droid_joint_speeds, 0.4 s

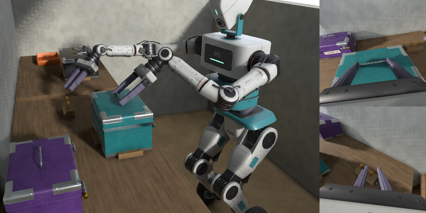R joints 79 43 -65 50 -93 45 -18, 786 -369 128, 77 25 -58, 30 -95 0, 34. L joints 74 13 -54 85 -149 82 42, 689 30 192, 78 -16 -61, -20 -98 0, 106. Torso joints 258. Base. Camera 1209 1209 698, -48 -79 -39, -86 52 1

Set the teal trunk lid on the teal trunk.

[0.00, 0.00, 0.00, 0.00, 0.00, 0.00, 0.00, 0.74, -0.03, 0.00, 0.00, 0.01, -0.03, -0.01, 0.01, 0.25, 0.001, 0.000, 0.000, 0.000]
